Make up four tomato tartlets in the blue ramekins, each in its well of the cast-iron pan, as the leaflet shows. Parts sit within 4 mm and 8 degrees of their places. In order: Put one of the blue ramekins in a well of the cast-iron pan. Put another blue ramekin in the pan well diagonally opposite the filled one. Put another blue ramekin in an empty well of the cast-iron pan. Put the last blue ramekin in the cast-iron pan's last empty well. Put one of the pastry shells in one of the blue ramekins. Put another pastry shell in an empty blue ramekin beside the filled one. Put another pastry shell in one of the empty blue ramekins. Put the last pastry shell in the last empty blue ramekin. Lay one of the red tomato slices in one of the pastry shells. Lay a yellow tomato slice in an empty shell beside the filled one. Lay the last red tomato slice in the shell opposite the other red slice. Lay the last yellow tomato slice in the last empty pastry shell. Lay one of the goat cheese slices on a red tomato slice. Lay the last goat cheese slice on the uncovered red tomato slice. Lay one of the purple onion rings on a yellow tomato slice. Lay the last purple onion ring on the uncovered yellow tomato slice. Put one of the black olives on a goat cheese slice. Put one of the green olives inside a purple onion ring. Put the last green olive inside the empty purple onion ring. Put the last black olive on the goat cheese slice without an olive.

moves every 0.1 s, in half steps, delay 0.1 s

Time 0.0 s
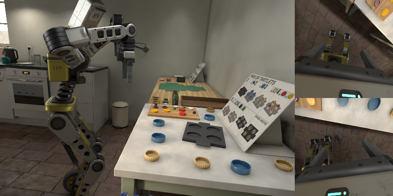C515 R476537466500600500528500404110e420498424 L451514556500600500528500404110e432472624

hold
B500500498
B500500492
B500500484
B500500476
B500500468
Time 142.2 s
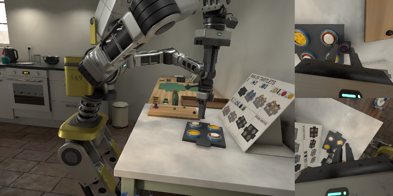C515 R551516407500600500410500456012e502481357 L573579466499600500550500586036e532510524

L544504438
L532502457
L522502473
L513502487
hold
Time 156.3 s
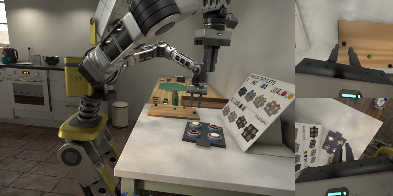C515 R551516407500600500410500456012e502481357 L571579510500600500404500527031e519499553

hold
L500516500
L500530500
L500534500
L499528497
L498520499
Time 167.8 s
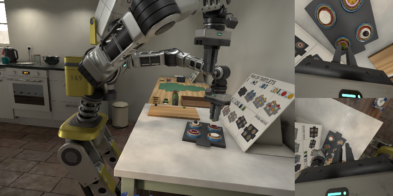C515 R551516407500600500410500456012e502481357 L580576454499600500450500587016e533510507

hold
hold
L502500501
hold
hold
hold
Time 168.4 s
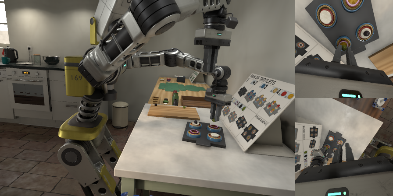C515 R551516407500600500410500456012e502481357 L580576454500600500450500587016e533510507

L502514501
L505526503
L505528503
L503522502
L502516501
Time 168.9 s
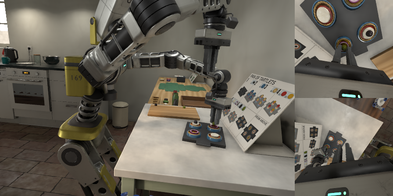C515 R551516407500600500410500456012e502481357 L581581455500600500450500587016e533512507

L500512500
L500508500
hold
hold
hold
L500500500500500500509
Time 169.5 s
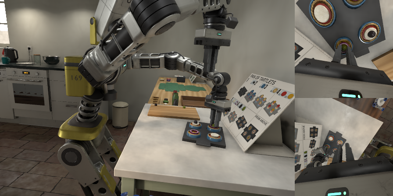C515 R551516407500600500410500456012e502481357 L581583455500600500450500587016e533514506

hold
hold
hold
L500494500
L500486500
L498478506
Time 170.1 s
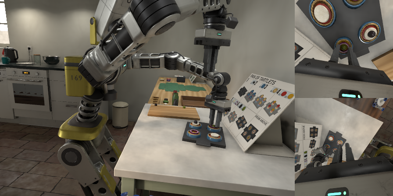C515 R551516407500600500410500456012e502481357 L581583455500600500450500587025e533513507

L495472518
L490472539500500500506
L485480561
L479492581
L476498594
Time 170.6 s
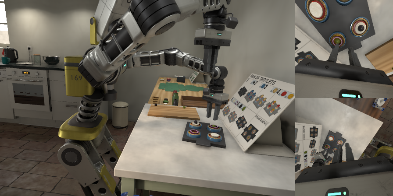C515 R551516407500600500410500456012e502481357 L579577463500600500451500587031e533508517

L475500600
L475500603
L475500603
L474500602
L474500602e456492581
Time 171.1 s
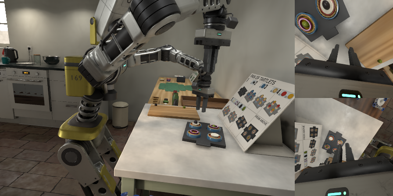C515 R551516407500600500410500456012e502481357 L572576490500600500450500587031e526504543

L475500603e452494576
L475502600e451502571
L475504600e444504569
L475504595500500500500e444506562
L478506588
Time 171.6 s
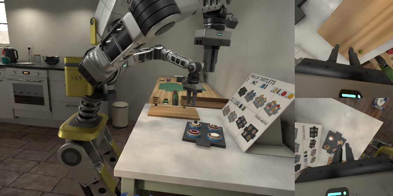C515 R551516407500600500410500456012e502481357 L565577518500600500451500587031e513504564

L482510569
L488508549
L493506529
L498502515
hold
